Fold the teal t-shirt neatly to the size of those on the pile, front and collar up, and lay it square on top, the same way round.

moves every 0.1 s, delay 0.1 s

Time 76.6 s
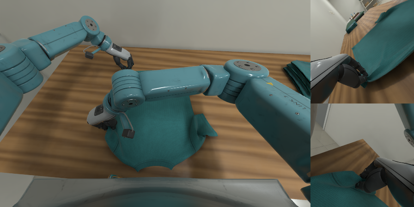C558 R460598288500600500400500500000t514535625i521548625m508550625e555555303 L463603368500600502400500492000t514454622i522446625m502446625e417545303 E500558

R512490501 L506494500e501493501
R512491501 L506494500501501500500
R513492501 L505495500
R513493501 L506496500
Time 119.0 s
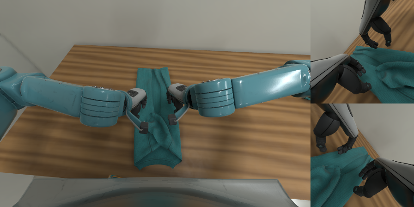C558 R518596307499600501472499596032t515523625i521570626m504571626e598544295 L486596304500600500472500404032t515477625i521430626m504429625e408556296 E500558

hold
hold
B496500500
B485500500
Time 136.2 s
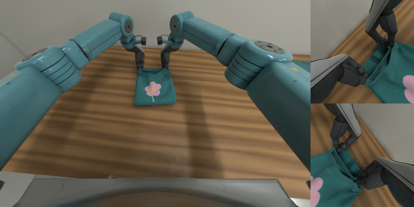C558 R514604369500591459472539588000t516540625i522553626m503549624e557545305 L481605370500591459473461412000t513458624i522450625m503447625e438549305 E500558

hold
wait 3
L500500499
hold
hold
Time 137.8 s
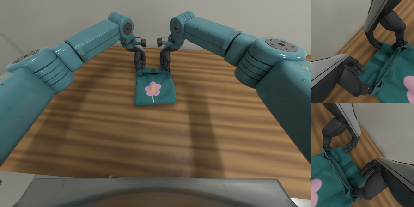C558 R513603370500595469473530591053t515513624i521581625m505581625e565544306 L481604371500595469473470409051t516487625i521420626m504422625e430549305 E500558

R500497501506500500500 L500498501505500500500
R500497501505500500500 L500497501505500500500
R499497501505500500500 L500497501506500500500
R499498501505500500500 L501497501505500500500
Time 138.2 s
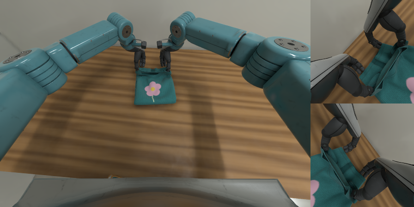C558 R513602371500597477473522594052t515513625i521580625m504580626e569543305 L481602372500597477473478406053t516487625i521419626m504420625e427550304 E500558

R500498501504500500500 L500498501504500500500
R500498501503500500500 L500499501503500500500
hold
hold
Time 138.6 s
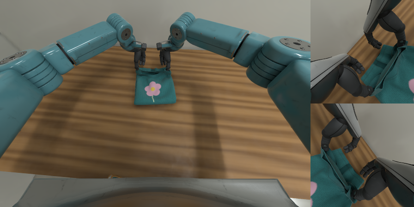C558 R513601372500598482473517595052t515513625i521580625m504580626e571543305 L481602372500598483473483405053t515487625i521419626m504420625e425550304 E500558

hold
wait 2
R500496501502500500500 L500495501502500500500
R500491502504500500500 L500490502504500500500
R500489502505500501500 L500488502505500500500
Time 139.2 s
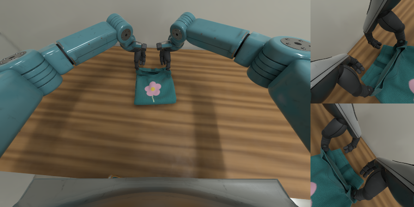C558 R513600372500599484473515595052t515513625i521580625m504580626e572542305 L481600373500599485473485405053t515487625i521419626m504420625e424549304 E500558

R499490501505500500500 L501490501505500500500
R499491501505500500500 L501491501505500500500
R499492500504500500500 L501492500504500500500
R500493500504500500500 L501493500504500500500
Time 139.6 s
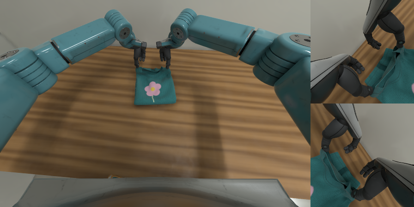C558 R513596373500600492473508596052t515513625i521580625m504580626e574541305 L481596374500600492473492404053t515487625i521419626m504420625e422548303 E500558

R499495499505500500500 L501494499505500500500
R499496499506500500500 L500496499506500500500
R500497498507500500500 L501497498507500500500
R500498496507500500500 L501498496507500500500
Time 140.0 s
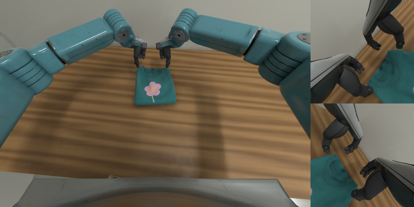C558 R513593373500600500473500596052t515513625i521580625m504580626e577541304 L482594373500600500473500404053t515487625i521419626m504420625e419549302 E500558

R499499495507500500500 L502498494507500500500e490499497
R499499494507500500500 L501498493507500500500
R498498493507500500500e508498498 L502498492507500500500
R499499492507500500500 L502499491507500500500
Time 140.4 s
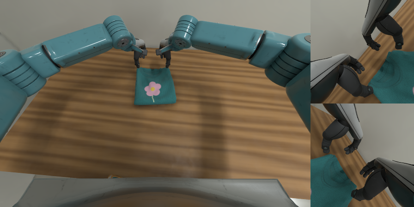C558 R512593371500599511473490596052t515513625i521580625m504580626e581541303 L482593371500599511473511404053t515487625i521419626m504420625e414549301 E500558

R499499491508500500500 L502499491507500500500
R499500490507500500500 L502500490507500500500
R499500490507500500500 L502500490507500500500
R499500494 L501500493
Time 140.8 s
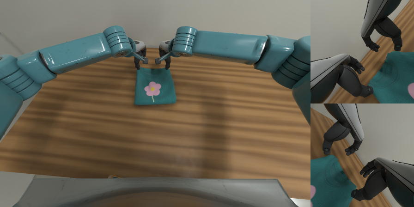C558 R512592368500598522473479594052t515513625i521580625m504580626e585542302 L483592368500598522473521406053t515487625i521419626m504420625e411552299 E500558

L500500497501500500500
hold
hold
R500505502497500500500 L499504503497500500500
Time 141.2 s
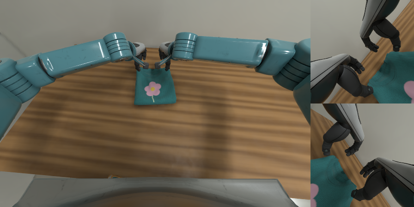C558 R512592367500597524473477593052t515513625i521580625m504580626e585542302 L483592366500597524473523407053t515487625i521419626m504420625e411552299 E500558

R501510505493500500500 L498509506494500500500
R501513507492500500500 L498512508492500500500
R501512506492501500500 L499511507492499500500
R501511505492501500500 L499510505492499500500
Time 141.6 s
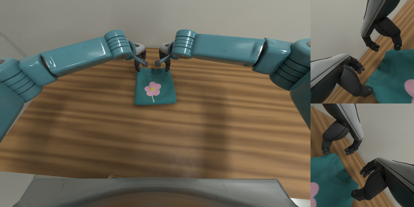C558 R512596368500599515473486595052t515513625i521580625m504580626e582543302 L483596368500599515473514405053t515487625i521419626m504420625e413552300 E500558

R501510505492500500500 L498510505492499500500
R500510504492500500500e490498503 L499511504492500500500
R500510503493501500500 L499510503492500500500
R500509502496501500500 L499509502
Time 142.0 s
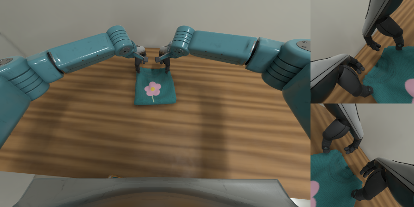C558 R512601370501600503474497597052t515513625i521580625m504580626e578543304 L482601370500600503474503404053t515487625i521419626m504420625e417552301 E500558

R501510501 L500509501
R501509501 L500510500
R500509500 L500510500
R500509500 L499509501
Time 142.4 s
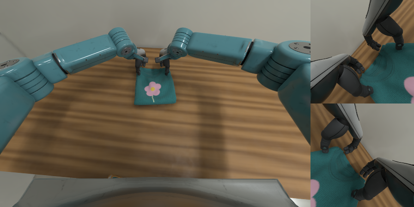C558 R512605370500600500475500597052t515513625i521580625m504580626e577545303 L482605370500600500474500403053t515487625i521419626m504420625e418554301 E500558

R500509500 L499509501
R500509500 L500509500e501500500
R500509500 L500508500
R501508500 L500507500
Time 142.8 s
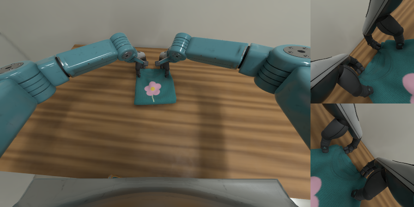C558 R512609370500600500474500597052t515513625i521580625m504580626e576548303 L482609370500600500474500403053t515487625i521419626m504420625e418555301 E500558

R501508500t500501500 L500508500
L500506500
Lt500499500i500501500
Rt499501500
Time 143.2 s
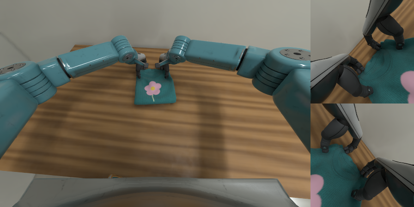C558 R512610371500600500475500597052t515513625i521580625m504580626e576548304 L482610371500600500474500403052t515487624i521420626m504420625e419555301 E500558

hold
R501506501500500500500i501500500 L500505501
hold
Rm500500499 Lt501499500
Rt499502499i500501500
Rt500505500i500495500m500495500 Lt501495500i500505500m500505500
hold
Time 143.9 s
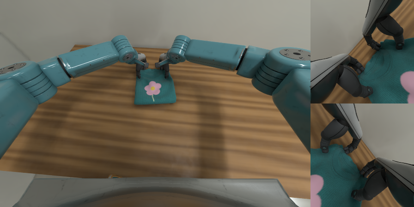C558 R512610371500600500475500597052t515513624i521580625m504580625e576548304 L482610371500600500474500403052t514487624i521420626m504420625e419555301 E500558

Li500505500m500505500
Rt500505500i500495500m500495500 Lt501495500i500506500m500505500
Ri500495500m500495500 Li500506500m500505500
Rt500505500i500495500m500495500 Lt501495500i500506500m500505500
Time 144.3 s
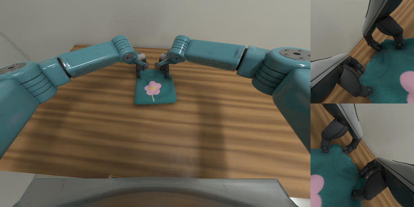C558 R512610371500600500475500597046t515513624i521575625m504574625e576548304 L482610371500600500474500403045t514486624i521427626m504426625e419555301 E500558

Rt500501500i500495500m500495500 Li500506500m500505500
Ri500494500m500495500 Lt501494500i500506500m500505500
Ri500494500m500495500 Li500507500m500505500
R501506500t500501500i500494500m500495500 Lt501498500i500507500m500505500
